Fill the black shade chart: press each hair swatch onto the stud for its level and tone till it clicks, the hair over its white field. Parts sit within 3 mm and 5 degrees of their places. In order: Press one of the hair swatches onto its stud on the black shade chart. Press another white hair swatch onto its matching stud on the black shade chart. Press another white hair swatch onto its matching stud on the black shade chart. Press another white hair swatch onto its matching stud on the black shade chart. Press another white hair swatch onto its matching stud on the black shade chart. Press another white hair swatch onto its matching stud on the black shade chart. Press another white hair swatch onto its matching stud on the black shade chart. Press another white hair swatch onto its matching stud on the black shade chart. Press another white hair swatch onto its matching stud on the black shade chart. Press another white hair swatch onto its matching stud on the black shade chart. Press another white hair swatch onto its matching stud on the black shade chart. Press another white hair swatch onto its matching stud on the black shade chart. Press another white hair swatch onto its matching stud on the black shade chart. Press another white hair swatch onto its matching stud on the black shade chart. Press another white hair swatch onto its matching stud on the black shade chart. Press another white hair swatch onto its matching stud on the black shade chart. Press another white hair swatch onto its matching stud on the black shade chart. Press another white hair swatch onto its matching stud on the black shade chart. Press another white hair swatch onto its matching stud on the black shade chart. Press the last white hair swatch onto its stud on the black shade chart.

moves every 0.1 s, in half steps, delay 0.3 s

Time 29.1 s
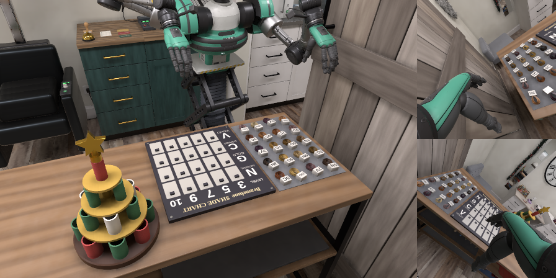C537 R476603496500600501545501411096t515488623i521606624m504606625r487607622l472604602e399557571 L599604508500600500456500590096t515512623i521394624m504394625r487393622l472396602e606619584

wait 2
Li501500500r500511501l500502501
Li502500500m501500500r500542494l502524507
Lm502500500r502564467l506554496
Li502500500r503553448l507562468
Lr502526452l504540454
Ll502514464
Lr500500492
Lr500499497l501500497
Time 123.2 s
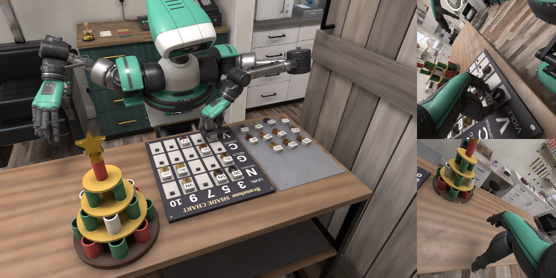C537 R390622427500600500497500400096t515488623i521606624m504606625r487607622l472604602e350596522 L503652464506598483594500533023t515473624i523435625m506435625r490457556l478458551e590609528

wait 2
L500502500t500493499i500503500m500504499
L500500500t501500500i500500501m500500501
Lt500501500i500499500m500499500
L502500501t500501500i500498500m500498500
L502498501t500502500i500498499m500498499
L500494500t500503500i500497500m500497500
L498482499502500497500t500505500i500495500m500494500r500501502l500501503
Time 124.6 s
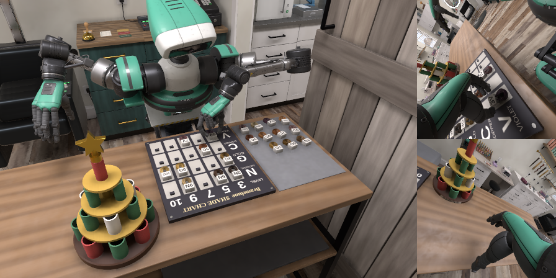C537 R390622427500600500497500400096t515488623i521606624m504606625r487607622l472604602e350596522 L503649464510598484594496533036t515479624i524428625m506428626r490459560l478459553e589608527

L509512501r500501503
L503520499501500498500r500500502
L500526500l501500501
L502536501r500499501
L504536500i501496502
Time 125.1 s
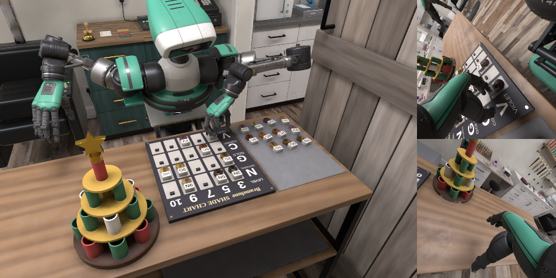C537 R390622427500600500497500400096t515488623i521606624m504606625r487607622l472604602e350596522 L509649464518598488593487533037t515480624i523428625m506427626r490460564l478460558e589606528

Li502494503l500501501
L511532502i502492504
Li502490504
L511528502i502489504
L511504502i503488504
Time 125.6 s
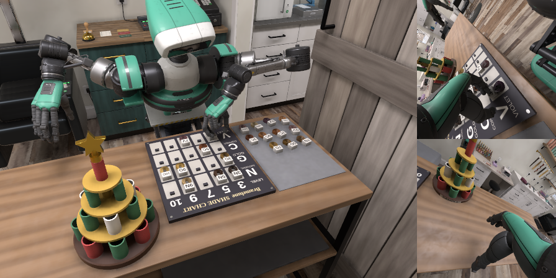C537 R390622427500600500497500400096t515488623i521606624m504606625r487607622l472604602e350596523 L508650464516598486594490533034t515480624i523433623m506427626r490460566l479461559e589607528

L514478499i503487503
L532464493500500496500i503489502
L555458485497500501500i500498500
L578470480498498503500i499505499e512512544
L593484475497498505500i498507498e510516543
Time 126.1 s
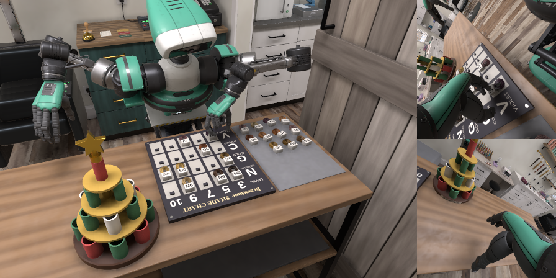C537 R391622426500600500497500400096t515488623i521606624m504606625r487607622l472604602e350596522 L511647464517598488594488533040t515480624i525422627m506427626r490460566l478461560e589607528

L599494472497498505500e509518540
L599500472499498506500
L599502472499498506500i500501500
L597506473497498505500
L594512473497498505500
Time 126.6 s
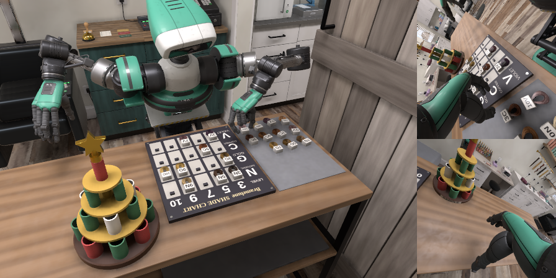C537 R390621427500600500497500400096t515488623i521606624m504606625r487607622l472604602e350596522 L533642457513598486594493535038t515480624i524427625m506427626r490460566l478461560e592610538

L586516475499498506500
L568522482498498503500
L545524489498498503500
L522514494
hold
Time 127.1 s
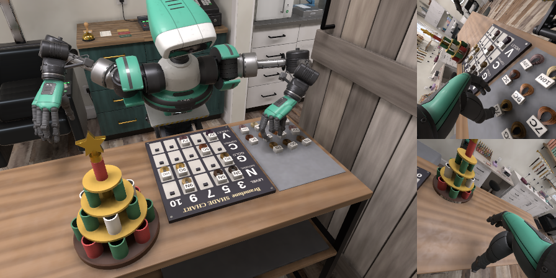C537 R390621427500600500497500400096t515488623i521606624m504606625r487607622l472604602e350596522 L557645450506599484593500536037t515480624i524427625m506427626r490460566l478461560e593615543

L500500500
hold
L500504500
L498522499501500498500
L497540501t500497500i500503500m500504500e501502503
L497542501t500495500i500505500m500506500
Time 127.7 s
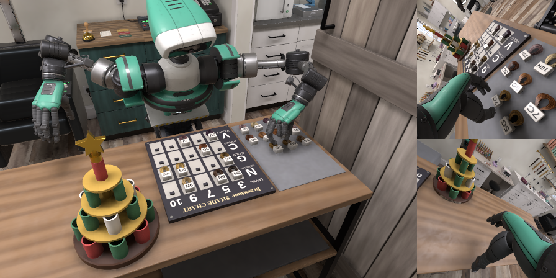C537 R390622427500600500497500400096t515488623i521606624m504606625r487607622l472604602e350596522 L561647449505598483593501537037t515480624i524427625m506427626r490460566l478461560e594617543

L500530500i500505500
L500518500t500496500i500505500m500506500
Lt500496500i500505500
Lt500496500
Lt501497499i500501499m500502498
